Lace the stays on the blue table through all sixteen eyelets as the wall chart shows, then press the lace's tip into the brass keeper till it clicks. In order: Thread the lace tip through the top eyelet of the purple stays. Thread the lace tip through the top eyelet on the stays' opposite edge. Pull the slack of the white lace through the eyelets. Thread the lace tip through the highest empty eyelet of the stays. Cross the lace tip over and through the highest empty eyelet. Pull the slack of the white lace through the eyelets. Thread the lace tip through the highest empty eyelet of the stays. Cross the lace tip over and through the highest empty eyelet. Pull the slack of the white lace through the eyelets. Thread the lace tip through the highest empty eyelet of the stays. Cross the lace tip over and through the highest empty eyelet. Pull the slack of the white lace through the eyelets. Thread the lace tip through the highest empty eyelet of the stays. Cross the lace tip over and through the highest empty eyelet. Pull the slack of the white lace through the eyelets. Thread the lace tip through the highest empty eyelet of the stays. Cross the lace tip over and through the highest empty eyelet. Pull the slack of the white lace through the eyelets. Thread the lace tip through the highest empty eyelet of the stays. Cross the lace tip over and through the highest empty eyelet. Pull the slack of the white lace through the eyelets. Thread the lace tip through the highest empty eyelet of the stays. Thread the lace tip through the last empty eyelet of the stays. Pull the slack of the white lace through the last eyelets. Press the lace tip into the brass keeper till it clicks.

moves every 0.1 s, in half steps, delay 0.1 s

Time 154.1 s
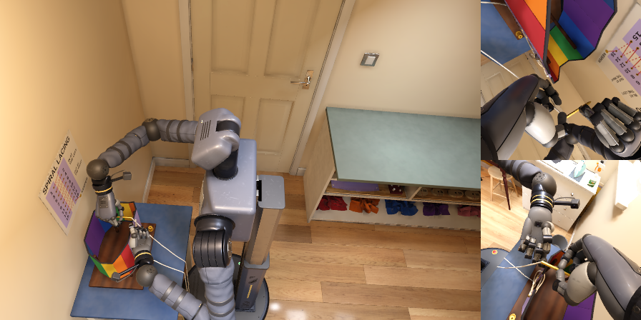C552 R413800407524596511499511401000t518537607i519551608m507544567r490542559l479541554e432771494 L422802404469454583516411457006t518468606i518438608m506456574r490460566l479461560e512815317

hold
hold
L501492508501496486500
L501484516501494473500
L498482519499494472500
L497486518499496479500
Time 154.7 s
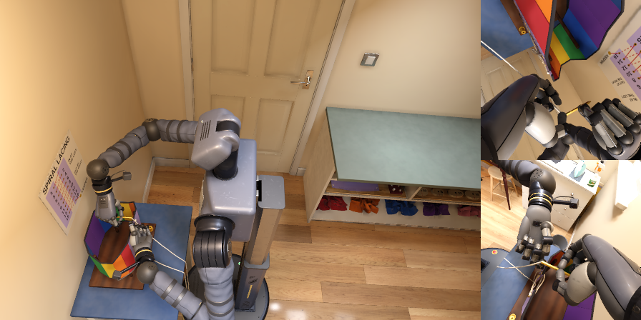C552 R413800406524596511499511401000t518537607i519551608m507544567r490542559l479541554e432771494 L422801406463457582509410457006t518468606i518438608m506456574r490460566l479461560e511816318

L495490516
L493492512
L497496508
hold
hold
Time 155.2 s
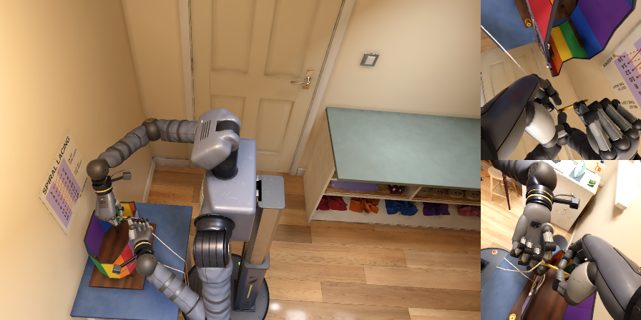C552 R413800407524596511499511401000t518537607i519551608m507544567r490542559l479541554e432771494 L420798410457461582501410457006t518468606i518438608m506456574r490460566l479461560e507818321

L500500500t500496500i500504500
Lt500495500i500505500
hold
Lt500499500i501505500
Lt500504500i501505500
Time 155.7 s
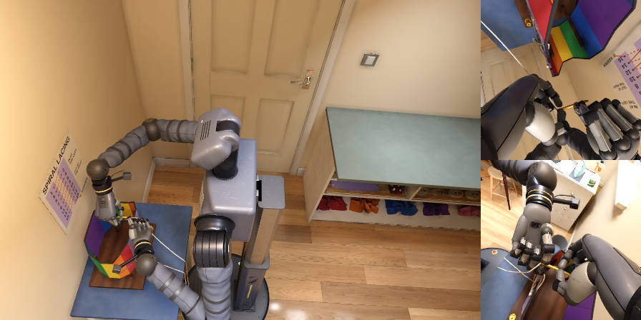C552 R413800407524596511499511401000t518537607i519551608m507544567r490542559l479541554e432771494 L420798410457461582501410457000t518464607i518443608m506456574r490460566l479461560e507818321

Lt500504500i501505500
Li500505500
Li500505499
Li501505499
Lt500497499i500502499m500500499r500500499l500500499
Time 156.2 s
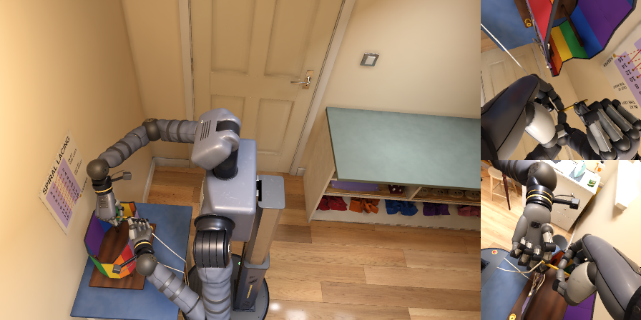C552 R413800407524596511499511401000t518537606i519551608m507544567r490542559l479541554e432771494 L420798410457461582501410457000t517468607i519450608m506456574r490460566l479461560e507818321

Lt500494498i500503498m500500497r500500497l500500497
hold
Lt500495498i501504497m500500497r500500497l500500497
Lm500500497r500500497
Lm500500497l500499498
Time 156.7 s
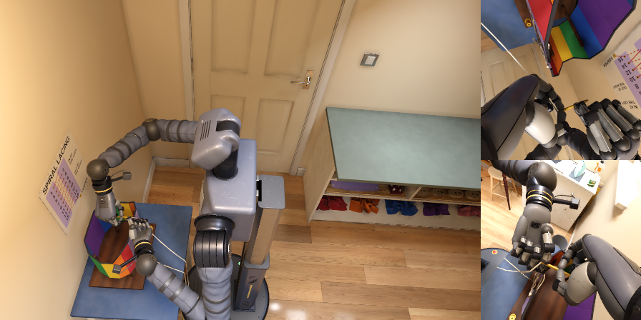C552 R413800407524596511499511401000t518537606i519551608m507544567r490542559l479541554e432771494 L420798410457461582501410457000t517465606i519450608m506456571r490460562l479460556e507818321

Lm500500497r500499497l500499498
hold
Lm500500497l500499498
L498500499
hold
hold
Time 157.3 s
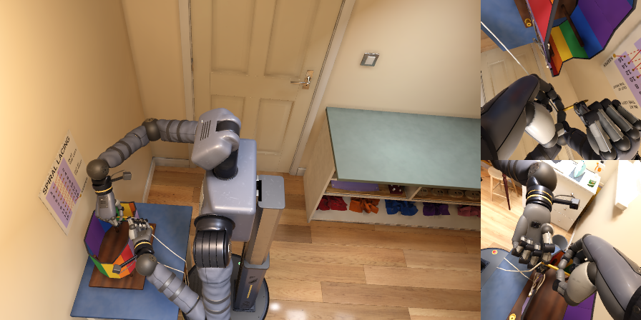C552 R413800407524596511499511401000t518537606i519551608m507544567r490542559l479541554e432771494 L420798410458461582501410457000t517465606i520450608m507456566r490459559l478459553e507818321

Lr500499499
hold
Rt500501500i501498499
Rt501500500i500499500
Rt500498500i500501500
Rt500497500i499503500
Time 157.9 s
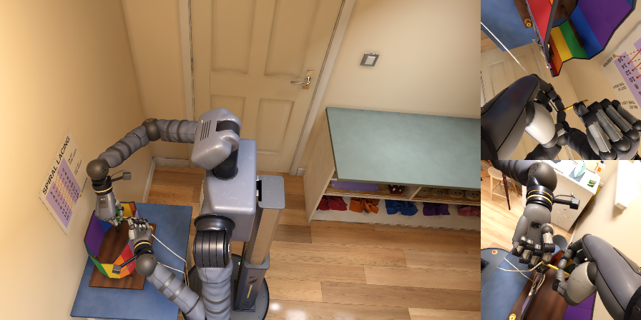C552 R413800406524596511499511401000t518537607i519552608m507544567r490542559l479541554e432771494 L420798409457461582501410457000t517465606i519450608m507456565r490458558l478459553e507818321

Rt500495501i500505500
Rt500494500i499511500m500500502r500499502l500500501
Rt500497500m500499504r500498503l500499503
Ri499505500m500499505r500499505l500499504
Ri499500500m500500504l501499503
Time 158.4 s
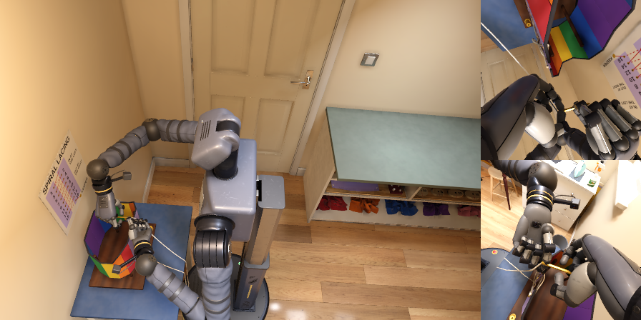C552 R413800407524596511499511401007t518531607i518563608m507543570r490540562l478540556e432771494 L420798409457461582501410457000t517465606i520450607m507456565r490458558l478459553e507818321

Rt500501500m499500503r500500502l500500502
R500496500r500500502 L503500500
R498490499m500500501l500500501
R498484499 L510502497497502500500
R498482499 L518506493492504504500
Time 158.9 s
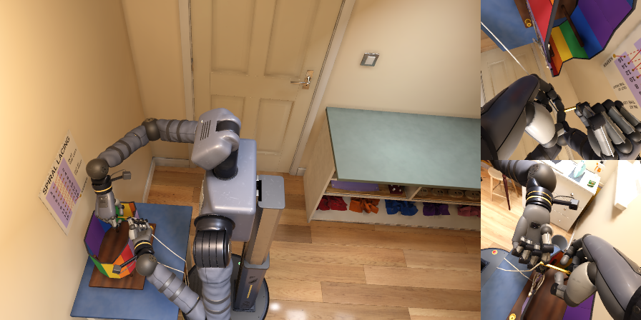C552 R413799406524596511499511401006t518532607i518562608m506543574r490540566l479539559e432770494 L421798409458461582501409458000t517465606i520450607m507456565r490458558l478459553e507818321

R498484499499500502500 L533516490488506509500
R500486500498500503500 L548524487483508512500
R502492504498500506500 L551538486480508512500
R502500507495502509500 L544556489484508511500
R501508508495502514500 L531578493489506507500
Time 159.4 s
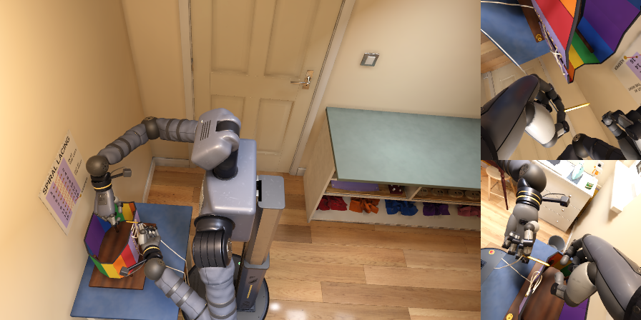C552 R413796407521597509499510400006t518532607i518562608m507543574r490540566l479539559e432769495 L431806407466469589507405470000t517465606i520450607m507456565r490458558l478459553e514813314

R501514511493502515500 L515596497
R503520510493500515500 L506602499
R502526507495500516500 L503602500
R503530502497500518500 L500592500499500502500
R504534501498500519500 L498574499
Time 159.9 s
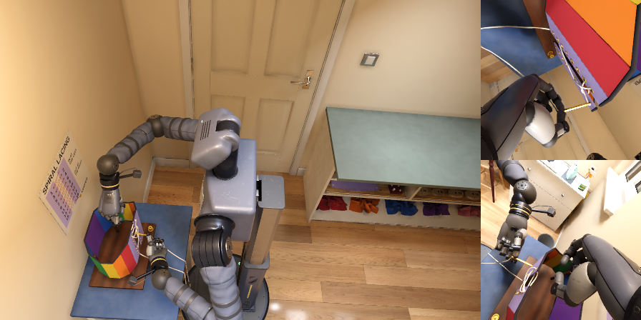C552 R413801408507600504496504400006t518532607i518562608m507543574r490540566l479539559e436772501 L434831406468471590509404473000t517465606i520450607m507456565r490458558l478459553e520811313

R506538499499498517500 L496556499
R507540498501498518500 L493542499498500499500
R504532498499500514500 L493528499
R501516498499500507500 L497514500
hold
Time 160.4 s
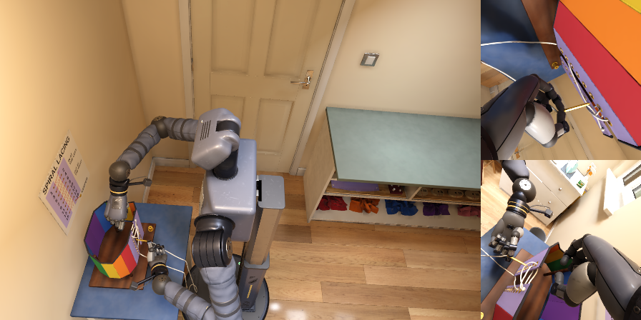C552 R413810408493600503497503400006t518532607i518562608m507543574r490540566l479539559e440777504 L433843406468472591509404473000t517465606i520450607m507456565r490458558l478459553e519814316

hold
hold
hold
hold
hold
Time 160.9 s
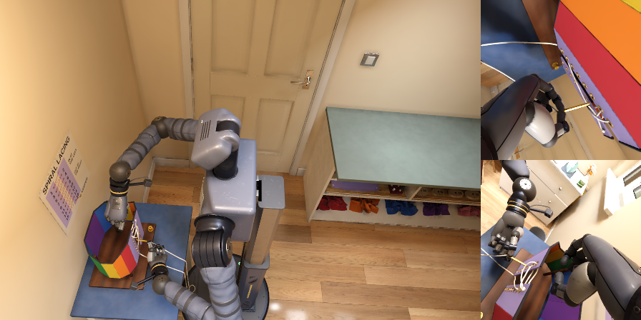C552 R413810408492600504497503400006t518532607i518562608m507543574r490540566l479539559e440777504 L433843406468472591509404473000t517465606i520450607m507456565r490458558l478459553e519814316

hold
R488526496501502483500 L499502494500502487500
R475552490503502467500 L497504490500502477500
R468564485503502460500 L495504494501502483500
R468564485503502460500 L494502498
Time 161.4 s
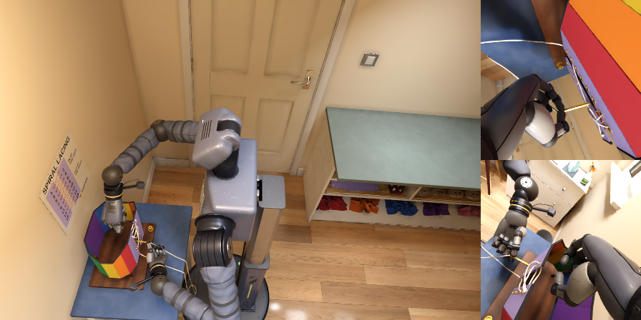C552 R411817407508600505497505400006t518532607i518562608m507543574r490540566l479539559e439779500 L433844405467475591499404474000t517465606i520450607m507456565r490458558l478459553e517813315

R471564488504504462500 L494500501
R476562489504504465500 L494498501
R486558492502502474500e492512451 L489498501
R496554492501502483500 L484498501
R508546493502502491500 L482498501
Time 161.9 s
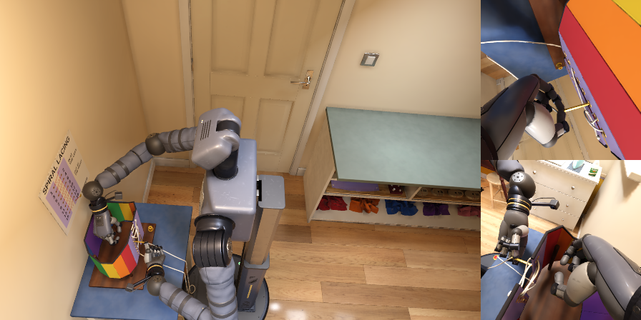C552 R406833404538592507496509400006t518532607i518562608m507543574r490540566l479539559e436784486 L430844405467475591498404473000t517465606i520450607m507456565r490458558l478459553e515814315

R516536495 L479498501
R525524497502500501500 L474496500
R530518498503502502500 L473496502
R527514498503502502500 L473496502
R523514500 L476498502
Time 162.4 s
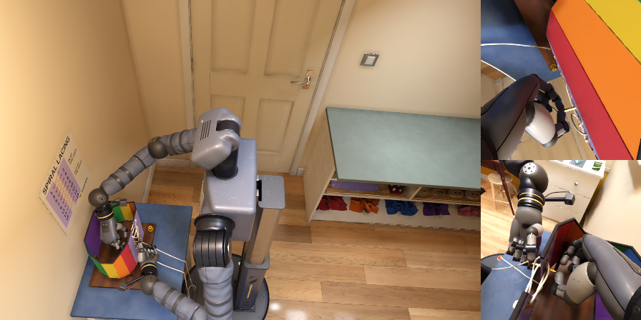C552 R411841403540591508495511401006t518532607i518562608m507543574r490540566l479539559e438788484 L424843405467475591498404473000t517465606i520450607m507456565r490458558l478459553e510815316

R517514501 L484498501
R513514503
hold
R504504501
R501500498
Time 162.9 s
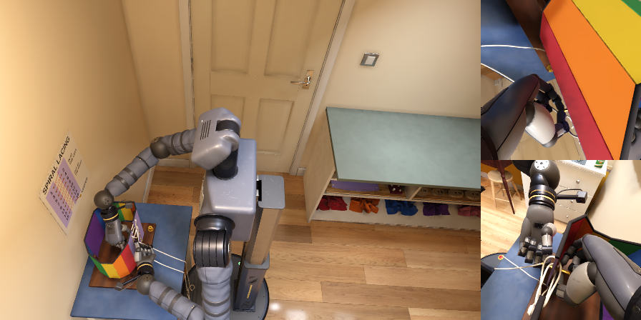C552 R415844403539592509495511401006t518532607i518562608m507543574r490540566l479539559e440790486 L421843405467475591498404473000t517465606i520450607m507456565r490458558l478459553e507816317

Rt500504500i501495500
hold
Ri501494500
Rt499502500i500494500
Ri500495500
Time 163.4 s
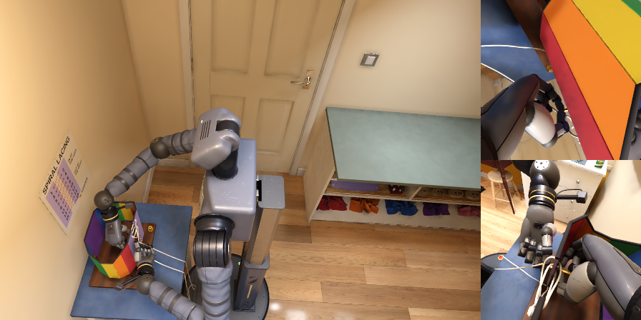C552 R415844403539591509495511401000t518536607i519556608m507543574r490540566l479539559e440790486 L421843405467475591498404473000t517465606i520450607m507456565r490458558l478459553e507816317

Rt500502499i501496499
Rt500499499i500498499
Rt501501498i501497498m500500498r500500498l500500499
Rm500500497r500500497l500500497
Rt500503498i500497498m500500497
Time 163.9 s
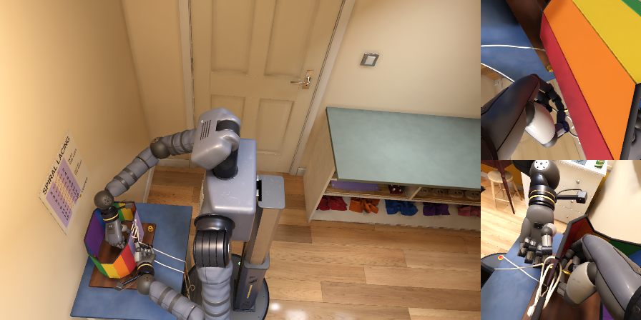C552 R415844403539591509495511401000t518536606i519552608m507543573r490540565l479539559e440790486 L421843405467475591498404473000t517465606i520450607m507456565r490458558l478459553e507816317

Rt500503499i500497499m500500497r500500497l501501498
Rm500500497r500500497l501501498
Rm500500497r500500497l500501498
Rt500503499i501497498m500500497r500501498l500500498
Rt500504499m500501498r500501498l500500498
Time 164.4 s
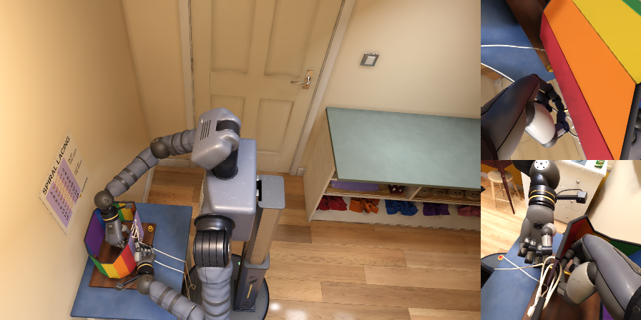C552 R415844403539591509495511401000t518536606i519552608m507543568r490540560l479540555e440790486 L421843405467475591498404473000t517465606i520450607m507456565r490458558l478459553e507816317

Lt501498499i500500499m500500502r500500502l500500501
Lt501501500i499493500m500499504r500500504l501502503
Rm500500499r499501499 Lt500504501i498489500m500500504r500501503l501502506
Lt500504501i499489501r500500502
Li499494500m500500502r500500502l500500504
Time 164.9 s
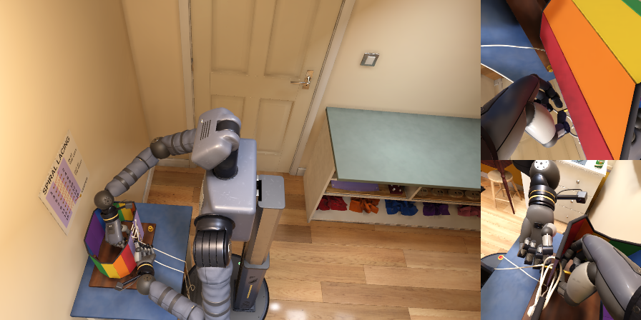C552 R415844403539591509495511401000t518537606i520552608m507544566r490542559l479540553e440790486 L421843405467475591498404473003t518467606i518442607m507456569r490459562l479461557e507816317

R497500500t500502499i500497499m500500501 L500500497i500498500m500500502l500500502
R482500501499500494500r500500501l500500501 L504500485m500500504r500500502
R466496501500500490500i500498499m500500502 L508498473m500500502
R459494501498498496500r500500501 L513488470m500500502r500500502
R462490501498498506500 L518474473r500501501
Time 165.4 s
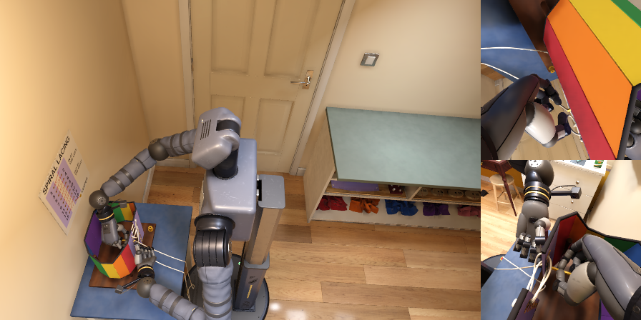C552 R410843403543590508496511401000t518537606i519551608m507544567r490542559l478540554e439789483 L422842402467476591498404473007t518468607i518438608m507456573r490458564l479461560e508815315

R472478504497498510500 L519454482505498504500
R482462507497500510500 L519438489507498508500r500501501e529488485
R493444509498500509500e489474524 L514424498510498510500e526490490
R501432508501500506500e488470526 L510414503513496513500
R508424506502500504500e488468526 L505410504515496514500
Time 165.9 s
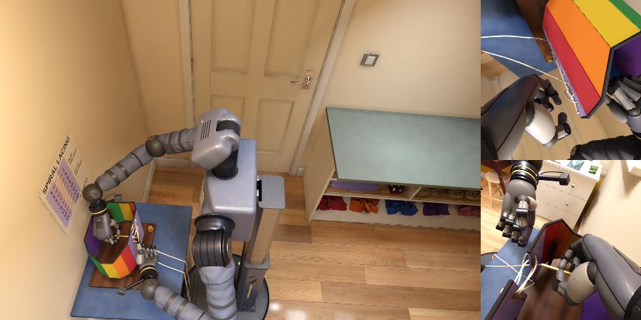C552 R404834404536593507496509400000t518537606i519552608m507544567r490542560l478540554e436785484 L427827398467469589504405468007t518469607i518438608m507456574r490460566l479461560e514811310

R512420504e490468525 L504410505515496514500
R514418505502502504500 L498416506515498514500
R512418507502502504500i501497498l501500501 L493426509511498511500
R512418507503500502500l501500500 L481442515507498508500
R512416507503500502500t501504499i501496498m500500499 L472454519505498504500
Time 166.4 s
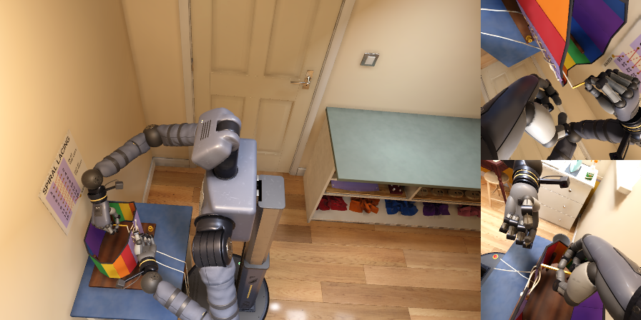C552 R407813406532594508495510401000t518537606i519552608m507544567r490542560l479540554e434776491 L426805400468456584515410458007t518469607i518438608m507456574r490460566l479461560e516810309

R514418505502500504500r500500499l500500499 L464464520
R512424504502500504500t501504498 L464470520
R508452503m500500499 L477482513
R503482502t501503498
Rt501502499i500497498
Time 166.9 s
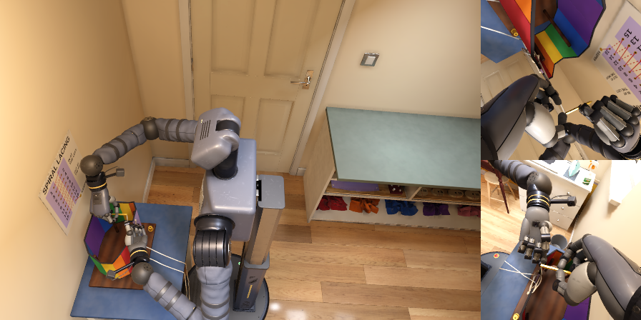C552 R410796407530595510494512401000t518537607i520552609m507544566r490542559l478540553e431768493 L419797404468454583516411457007t518469607i518438608m507456574r490460566l479461560e506813312

Rm500500501r500500501l501500501
Rm500500502
hold
hold
L499496512499496494500
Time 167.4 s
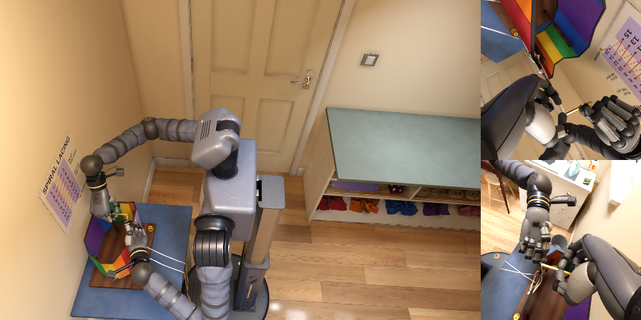C552 R410795407530595510494512401000t518537607i519552608m507544567r490542560l479540554e431768493 L419797404468454583516411457007t518469607i518438608m507456574r490460566l479461560e506813312

L498492522500494490500
L497488523501494488500
L494488521502494491500
L494490518
L493492515
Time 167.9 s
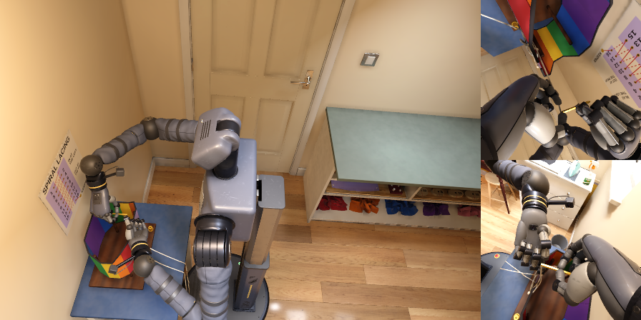C552 R410795407530595510494512401000t518537607i519552608m507544568r490542560l479540554e431768493 L418795409461456581511411457007t518469607i518438608m507456574r490460566l479461560e504816317

L497494508
hold
hold
Lt500496499i500504500
Lt500495499i500505500
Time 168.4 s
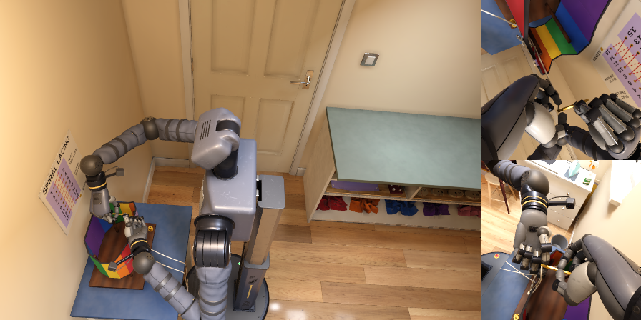C552 R410795407530595510494512401000t518537607i519552608m507544568r490542560l479540554e431768493 L417794410461456581511411457006t518468607i518438608m507456574r490460566l479461560e503817319

Lt500496500i500505500
Lt500498500i501505500
Li501505500
Lt500498500i501505500
Lt500497500i500505499
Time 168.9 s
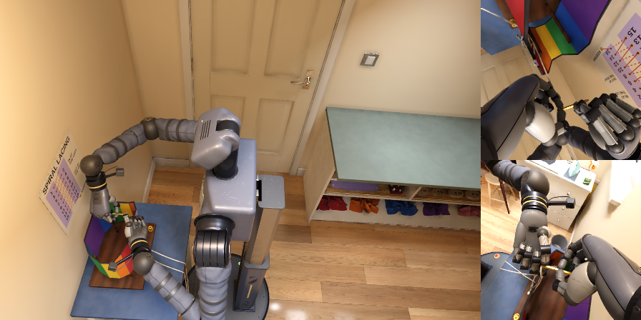C552 R410796407530595510494512401000t518537607i519552608m507544568r490542560l479540554e431768493 L417794410461456581511411457000t518464606i519446608m507456574r490460566l479461560e503817319

Lt500501499i500501499
Lt500497498i500504498m500500498r500500498l500500498
Li501504498m500500497r500500497
Lm500500497l501500497
Lm500500497r500500497
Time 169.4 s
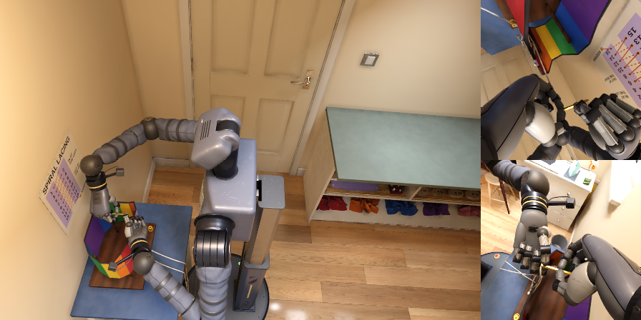C552 R410795407530595510494512401000t518537607i519552608m507544568r490542560l479540554e431768493 L417794410461456581511411457000t517463606i519448608m507456571r490460564l479461558e503817319

Lm500500497r500500497l501500498
Lm500500497l500500498
Lt500496499m500500497r499499498l500500498
Ll500499498
Lm500500498r500499498
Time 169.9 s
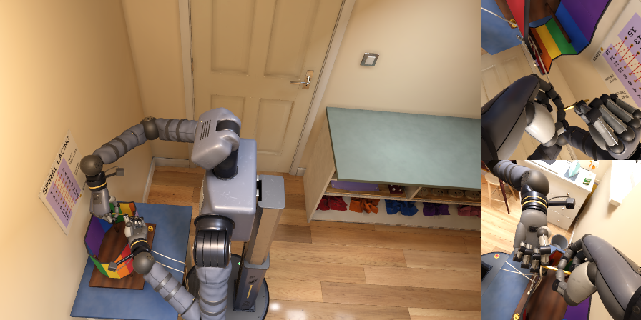C552 R410795407530595510494512401000t518537607i519552608m507544568r490542560l479540554e431768493 L417794410461456581511411457000t517463606i519448608m507456567r490459560l479461555e503817319

hold
hold
hold
hold
hold
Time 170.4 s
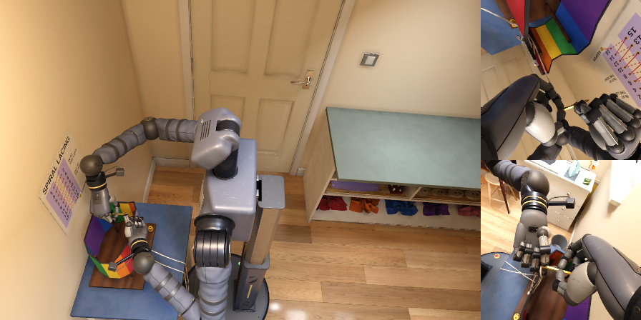C552 R410795407530595510494512401000t518537607i519552608m507544568r490542560l479540554e431768493 L417794410461456581511411457000t517463606i519448608m507456565r490459559l479460553e503817319

hold
hold
hold
hold
hold
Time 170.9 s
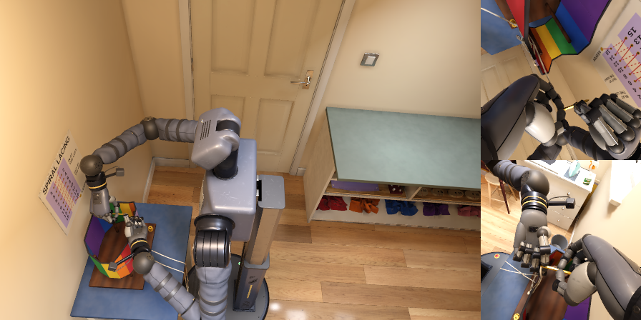C552 R410795407530595510494512401000t518537607i519552608m507544568r490542560l479540554e431768493 L417794410461456581511411457000t517463606i519448608m507456565r490459559l479460553e503817319

hold
hold
hold
hold
hold
hold
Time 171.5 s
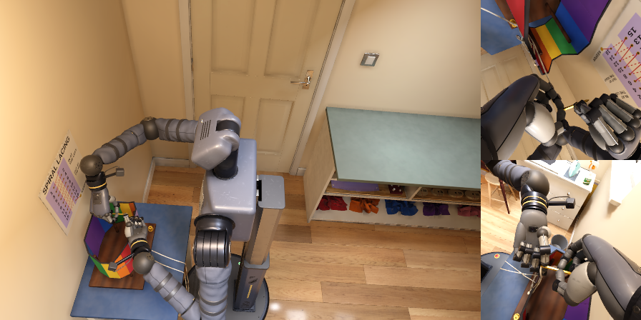C552 R410795407530595510494512401000t518537607i519552608m507544568r490542560l479540554e431768493 L417794410461456581511411457000t517463606i519448608m507456565r490459559l479460553e503817319

hold
hold
hold
Ri500498499
Rt500501500i500499500
Rt500499500i500501500
